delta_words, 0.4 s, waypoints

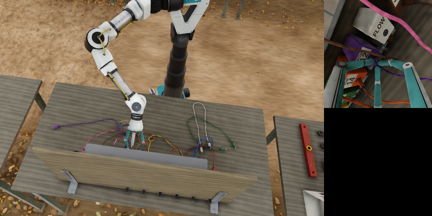R -89 1322 518, -10 70 -70, 8 71 70, 11, tips 0 -19 200, 8 2 197, -7 3 197. Base. Camera 1426, 5 85 53, 100 -5 0

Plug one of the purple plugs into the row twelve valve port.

R left 3 up 9 near 23 tipnear 1 open 4t500499500i482496493m518495493 B500500500
